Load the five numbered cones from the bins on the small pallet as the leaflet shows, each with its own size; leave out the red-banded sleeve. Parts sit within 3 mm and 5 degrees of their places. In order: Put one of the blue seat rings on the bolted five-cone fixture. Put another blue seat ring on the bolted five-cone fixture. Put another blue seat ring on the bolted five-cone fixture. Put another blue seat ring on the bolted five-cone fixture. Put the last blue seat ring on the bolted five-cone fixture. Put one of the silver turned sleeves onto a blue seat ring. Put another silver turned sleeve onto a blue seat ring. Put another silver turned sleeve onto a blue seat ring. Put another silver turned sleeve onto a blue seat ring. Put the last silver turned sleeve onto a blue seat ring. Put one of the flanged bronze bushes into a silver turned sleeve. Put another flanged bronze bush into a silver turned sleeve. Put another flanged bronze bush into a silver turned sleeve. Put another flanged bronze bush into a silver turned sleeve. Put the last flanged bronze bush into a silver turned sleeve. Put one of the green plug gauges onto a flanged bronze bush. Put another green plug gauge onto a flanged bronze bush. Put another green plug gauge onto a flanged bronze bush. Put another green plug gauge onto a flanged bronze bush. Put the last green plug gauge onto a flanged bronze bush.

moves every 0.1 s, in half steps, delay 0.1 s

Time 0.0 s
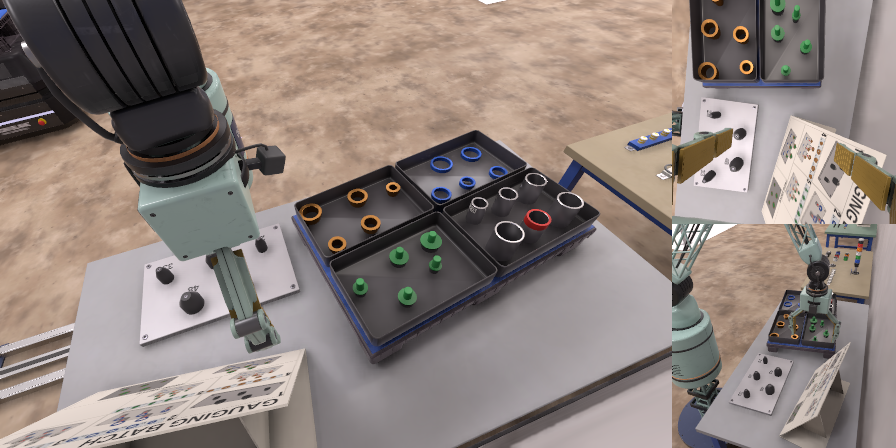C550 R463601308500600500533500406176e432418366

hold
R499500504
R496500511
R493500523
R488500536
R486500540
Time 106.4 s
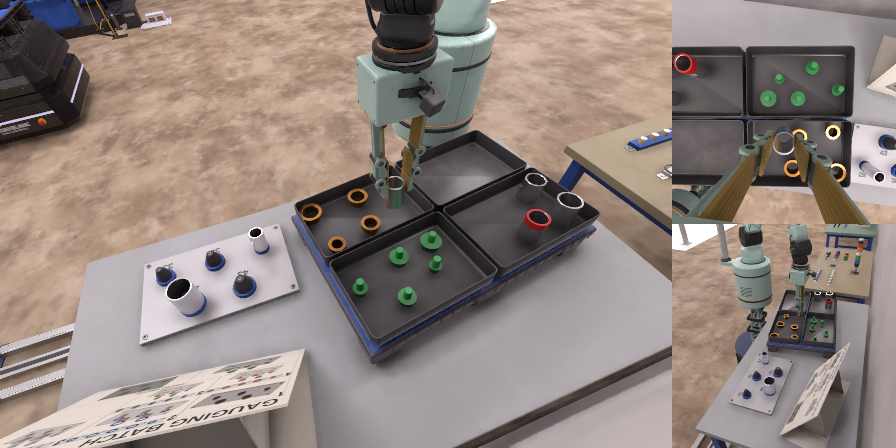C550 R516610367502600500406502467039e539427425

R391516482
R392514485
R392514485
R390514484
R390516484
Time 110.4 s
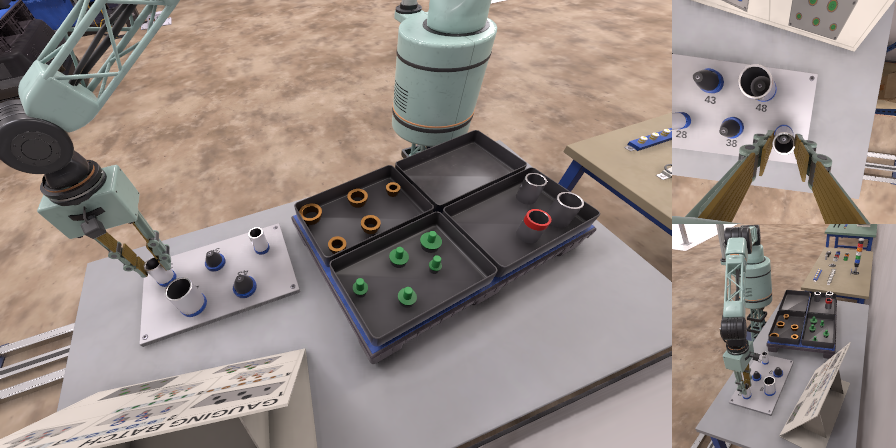C550 R384644348500600500406500467039e465511419

R500504500500500500514
R500504500500500500513
hold
hold
hold
hold
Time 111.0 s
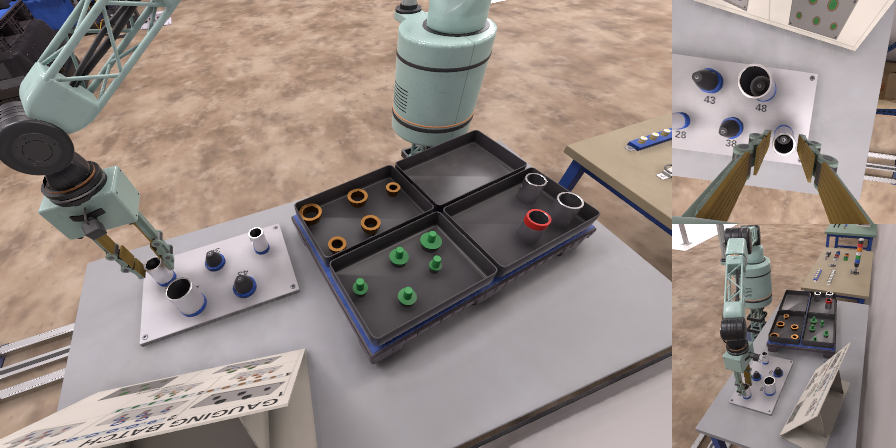C550 R384644348500600500406500467053e465512419

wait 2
R500488500
R500474500
R502450501
R508434501500500500505
R526420504
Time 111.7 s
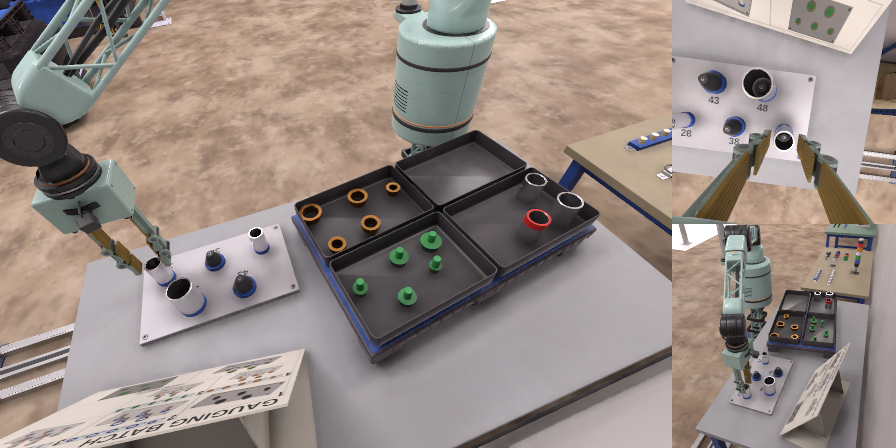C550 R384637348500600499406499467053e467504420

R550422509
R575436513
R593454516
R603472518503500497500
R607482519
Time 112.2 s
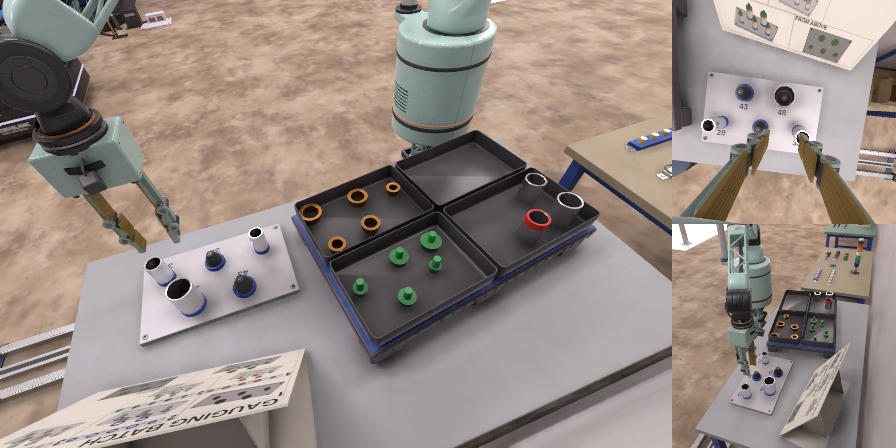C550 R402620351498600498406498467058e480475423

R608492520
R610496521
R608498520
R607498517
R607498517
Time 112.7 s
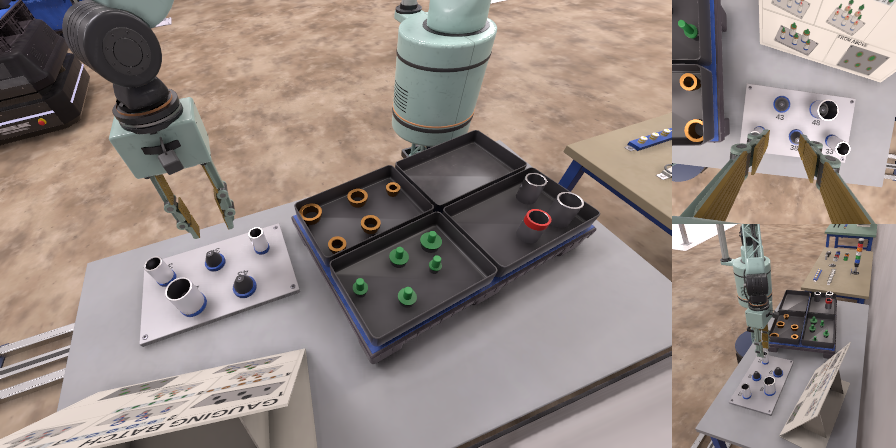C550 R431618356498600499406498467058e495455423

R609498518
R607498519
R608500520
R608500520
R607498517
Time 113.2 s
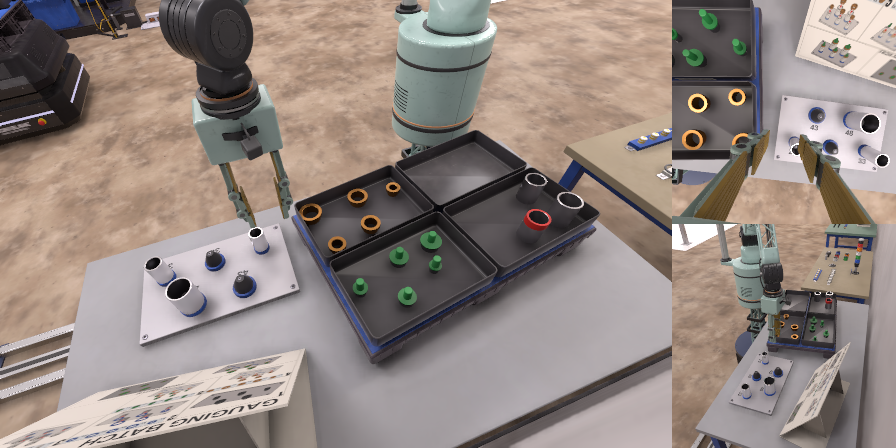C550 R461618361498600499406498467058e511443423

R607498517
R607498519
R608500520
R607498519
R607498519
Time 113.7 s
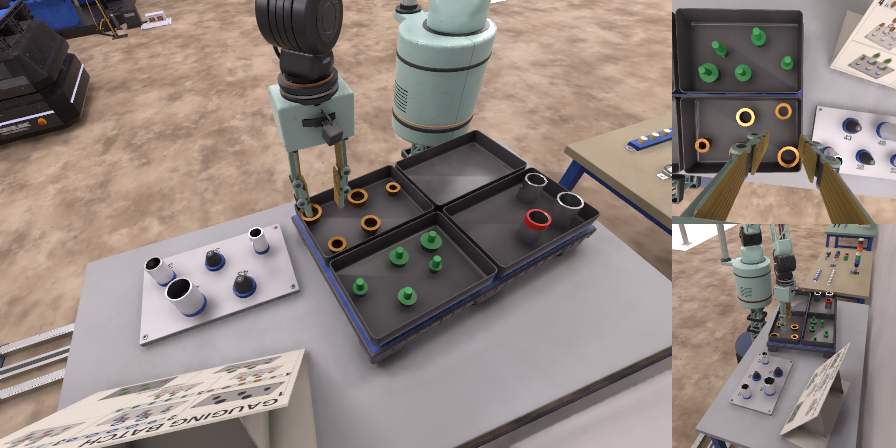C550 R493617367498600499406498467058e527433423

R607498517
R609500518
R607500517
R607498519
R607498517
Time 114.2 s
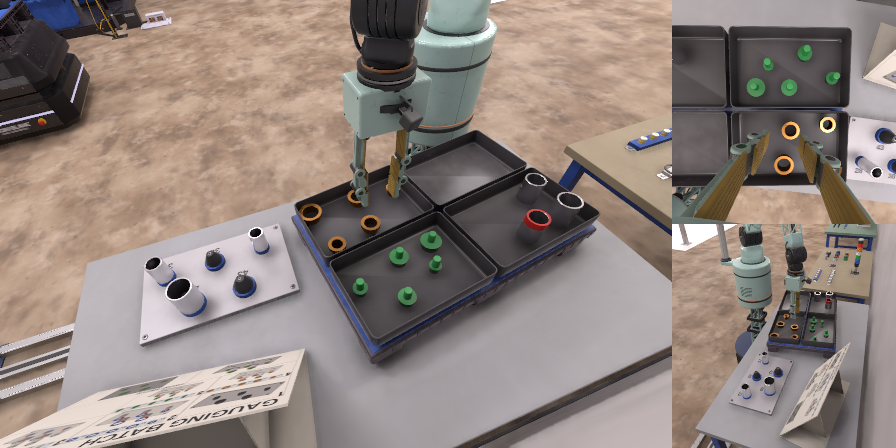C550 R520617371498600499406498467058e544427422

R609498518
R609500518
R607500517
R607500517
R608498520
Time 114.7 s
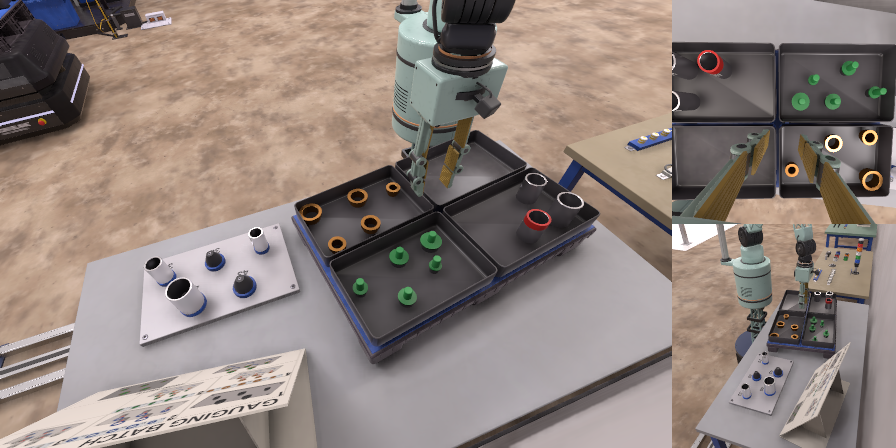C550 R549616377498600499406498467058e563422422

R607498517
R607500517
R609500518
R609500518
R607502519
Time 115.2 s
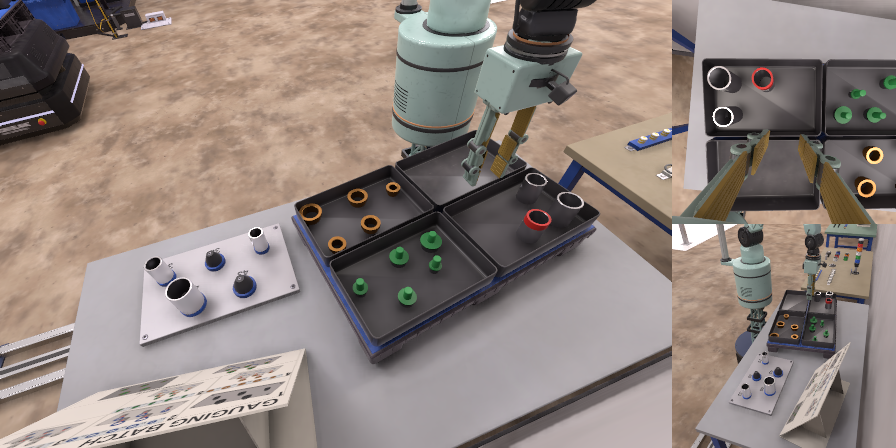C550 R578616382498600499406498467058e583420422

R603506518
R595508515
R579512512
R561516509
R537518504
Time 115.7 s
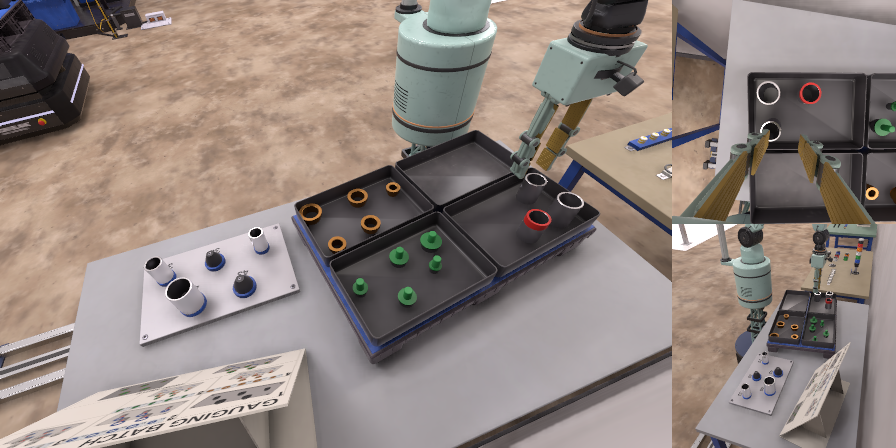C550 R603618386498600499406498467058e600421422

R519516501
hold
R503504499
hold
hold
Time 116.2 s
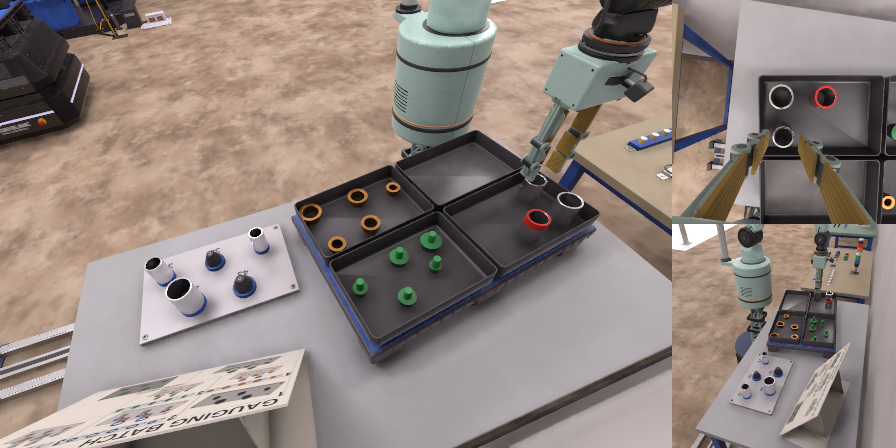C550 R607620387500600500406500467058e601423420

hold
hold
R500510500
R500522500
R500536500
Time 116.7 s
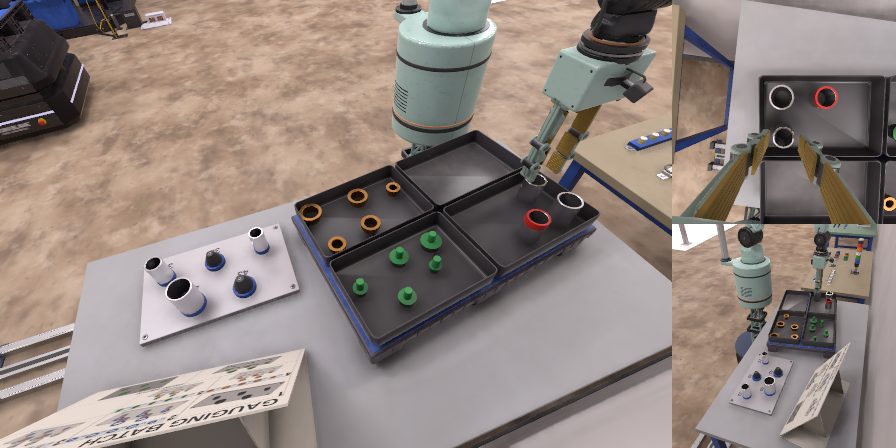C550 R607622387500600500406500467058e602424418

R499542502
R500534500
R500522500
hold
hold
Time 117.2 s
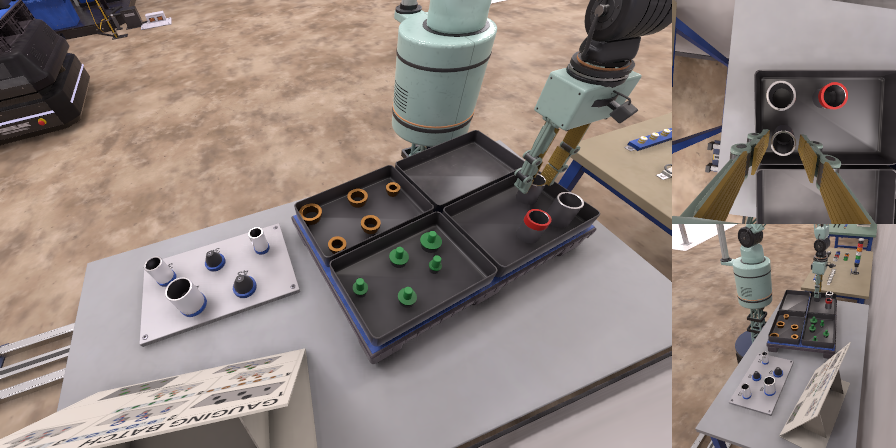C550 R607630387500600500406500467058e603430412

hold
R500500500500500500460
R500502500500500500460
R500500500500500500460
R500500500500500500460
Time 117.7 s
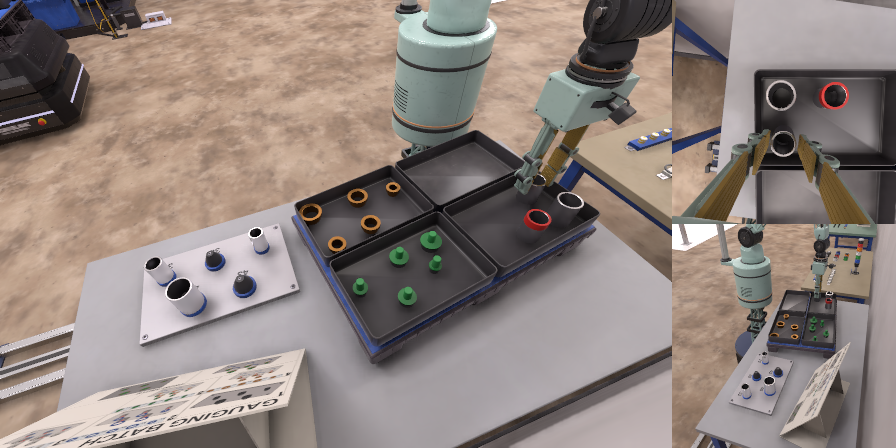C550 R607630387500600500406500467045e603430412

R500500500500500500490
R500500500500500500490
R500500500500500500490
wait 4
R500488500
R500474500
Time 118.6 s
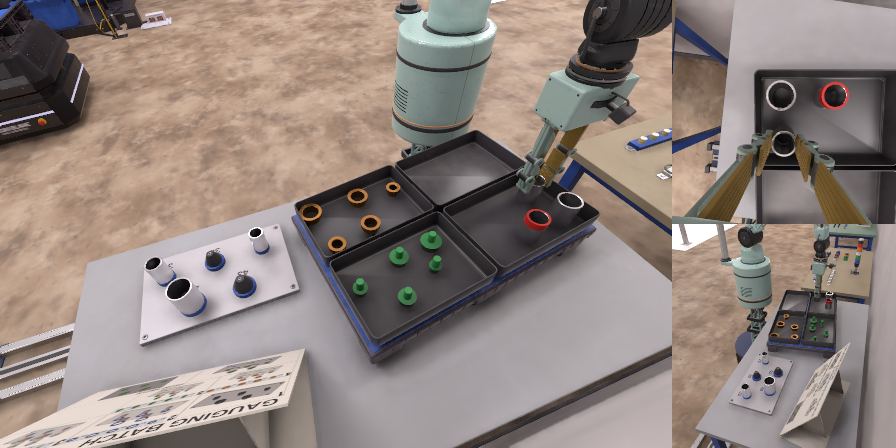C550 R607629386500600500406500467044e603430412

R499452502
R498434499
R490418498
R475414497
R449428493
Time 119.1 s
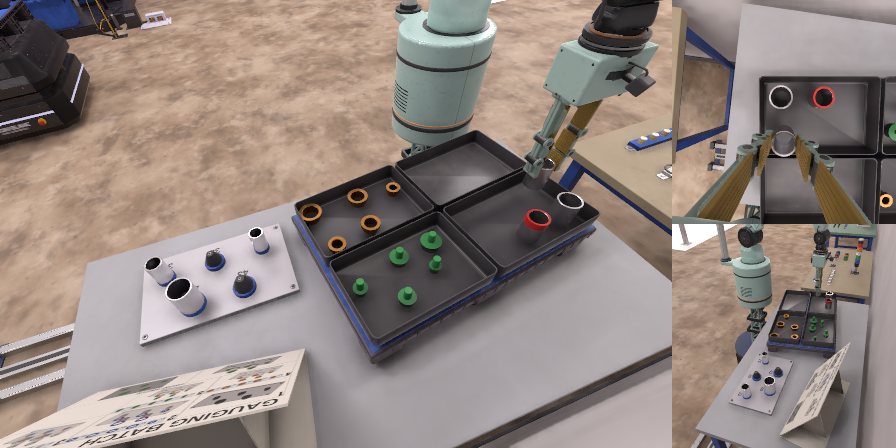C550 R605613386500600499406500467044e598416428

R424446487
R404468481
R396484484
R393496483
R391502482
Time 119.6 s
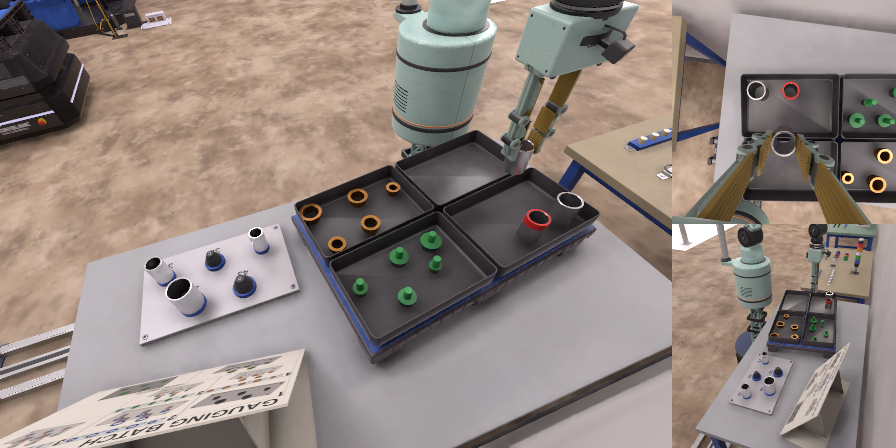C550 R583602383502600500406502467044e580412434

R391508482
R392510485
R392510485
R393510483
R393510483
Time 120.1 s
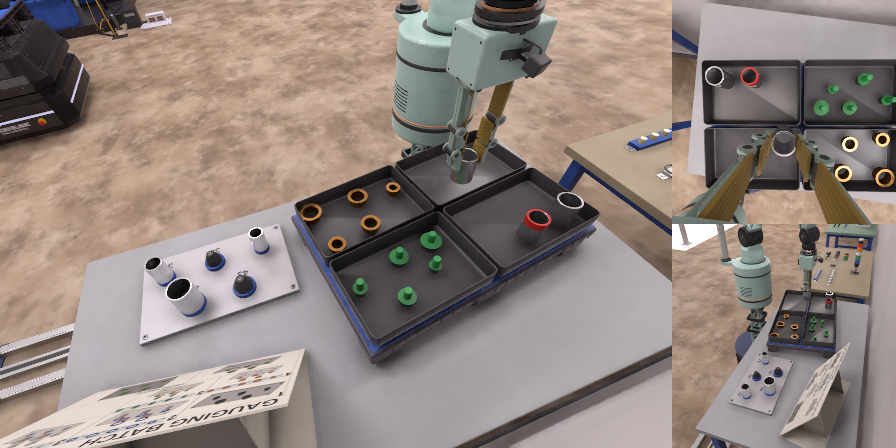C550 R554604379502600500406502467044e562415431

R393510483
R391510482
R391510482
R390510484
R392510485
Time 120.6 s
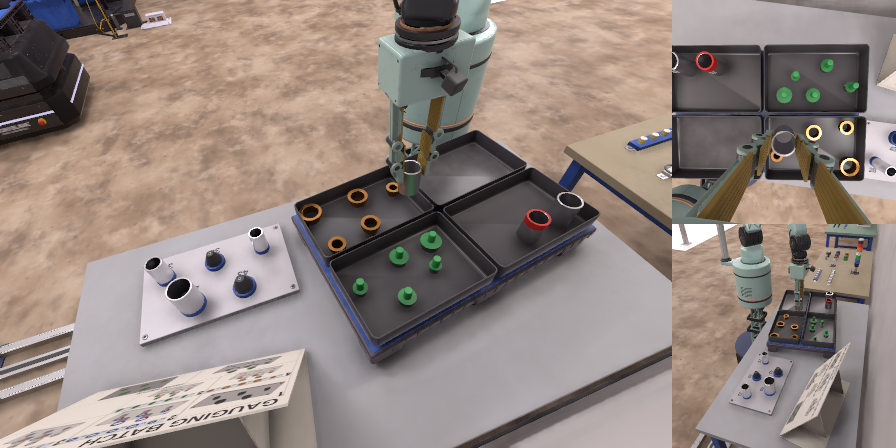C550 R525606374502600500406502467044e544421430

R393510483
R391510482
R391510482
R392510485
R393512483
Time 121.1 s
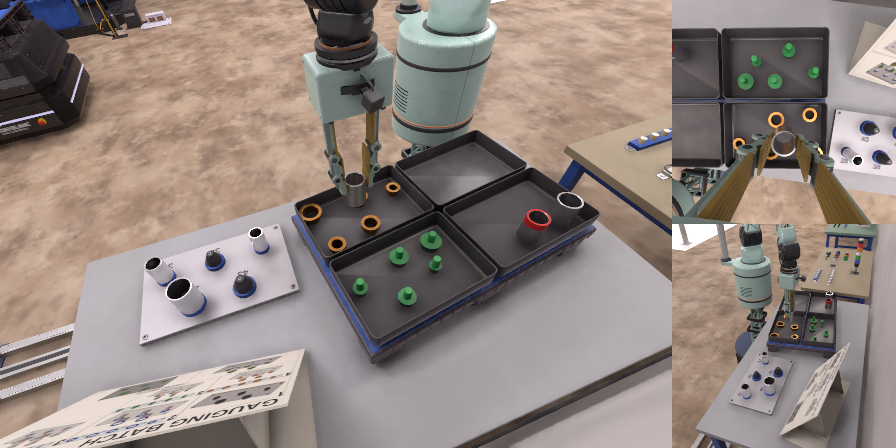C550 R496608370502600501406502467044e527429428

R393512483
R391510482
R391510482
R391510482
R392512485
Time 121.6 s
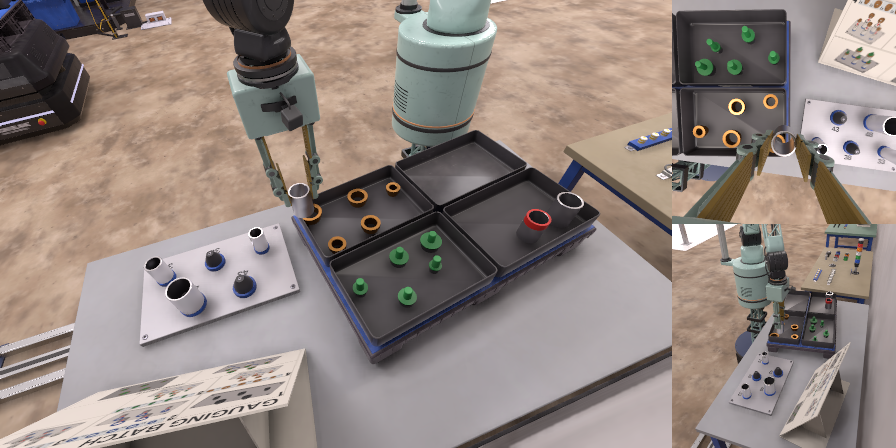C550 R467610366502600501406502467044e511439427

R390512484
R391512482
R393514483
R393518483
R395528484
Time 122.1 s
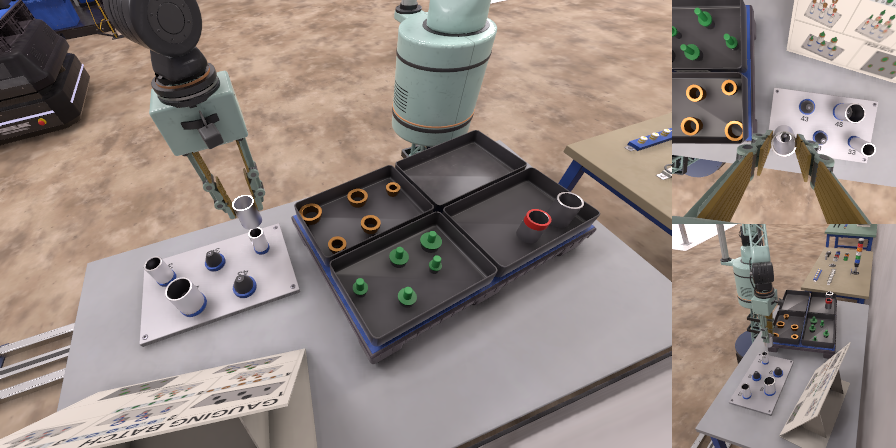C550 R438613361502600501406502467044e495453426

R398538485
R411550486
R427560488
R451562493
R474556496
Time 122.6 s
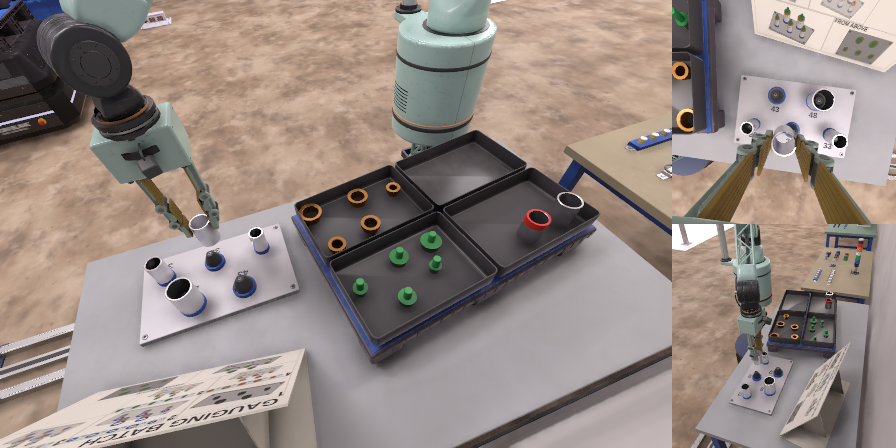C550 R414625358502600501406503467044e481472423

R490540498
R496526499
hold
R500504500
hold
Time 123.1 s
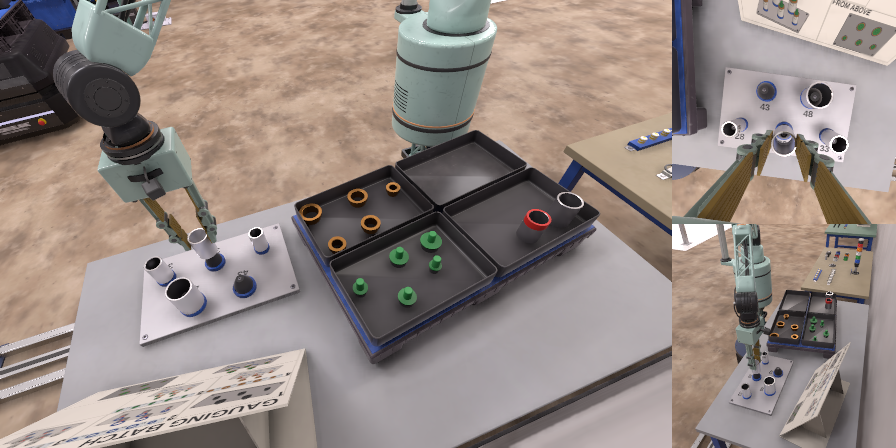C550 R412632358500600500406500467044e479475422

hold
hold
R500506500
R500514500
R499528502
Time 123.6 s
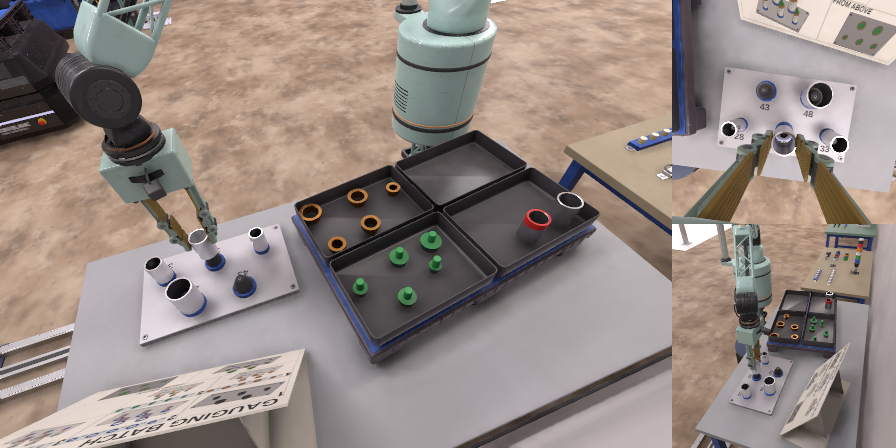C550 R412634358500600500406500467044e479477422

R499534502
R500536500
R501530498
R498520499
R500514500
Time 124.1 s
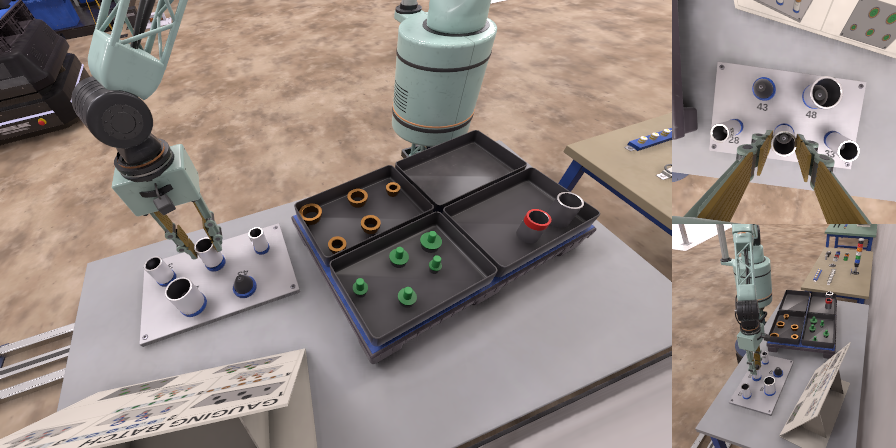C550 R412642358500600500406500467044e477482420

R500506500
hold
hold
R500504500500500500515
R500504500500500500513
hold
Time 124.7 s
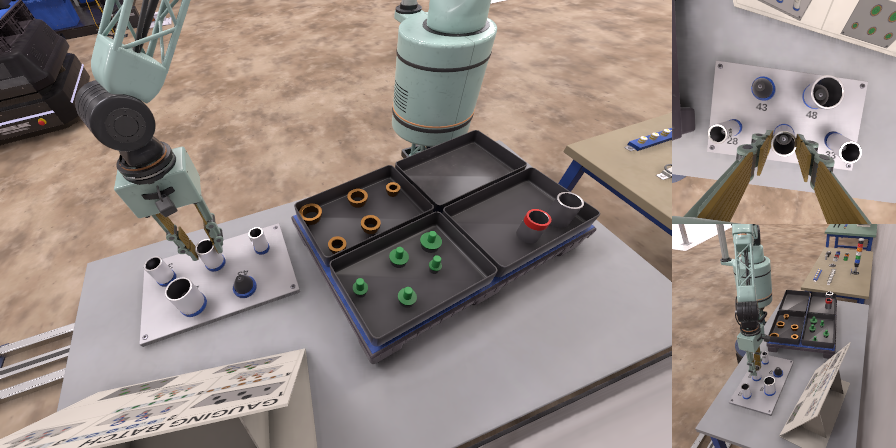C550 R412643358500600500406500467050e477482420

hold
hold
hold
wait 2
R500488500
R500474500
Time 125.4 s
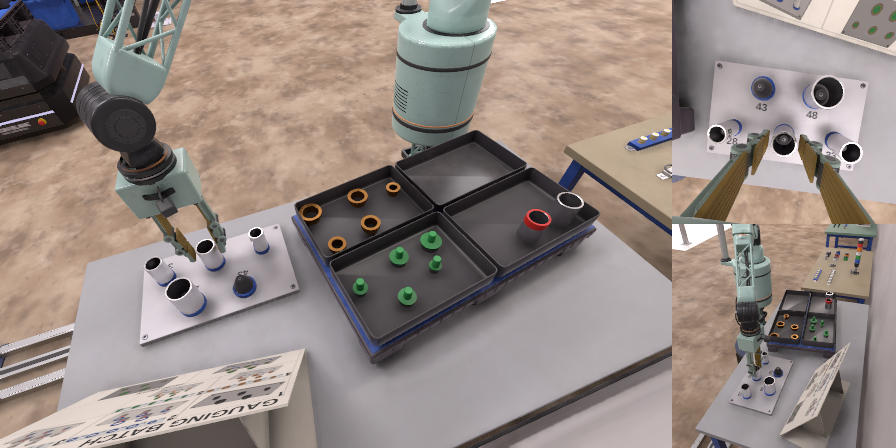C550 R412643358500600500406500467058e477482420

R502448501
R508430501500500500505
R530420501
R553424502
R578440503503498499500
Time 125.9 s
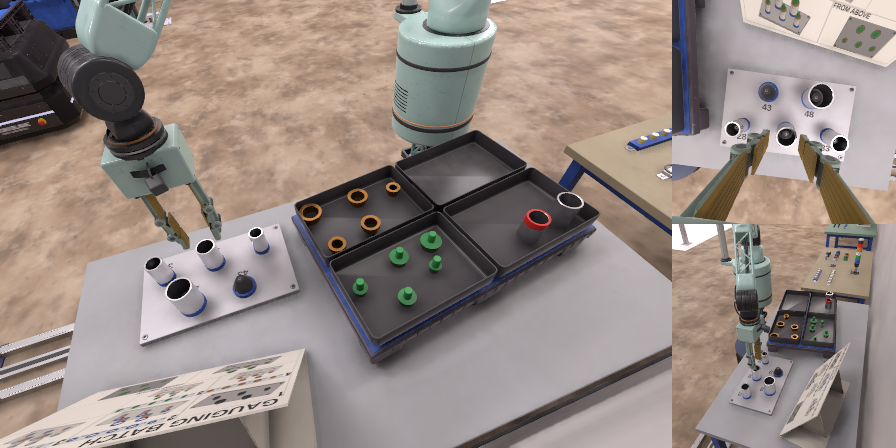C550 R416627358499600499406499467063e484467424

R597456505
R607474506
R612484506503498497500
R610492505
R610498505
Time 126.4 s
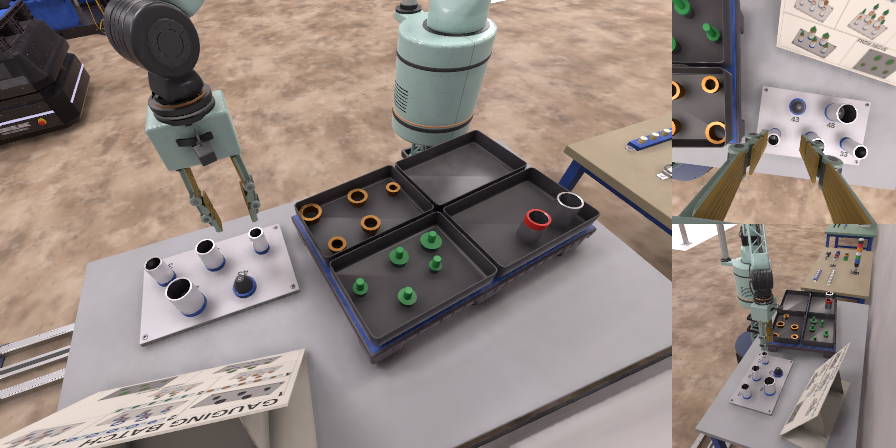C550 R443618359498600499406498465063e501449424

R611500508
R611498508501498496500
R610498505
R612500506502498494500
R612500506
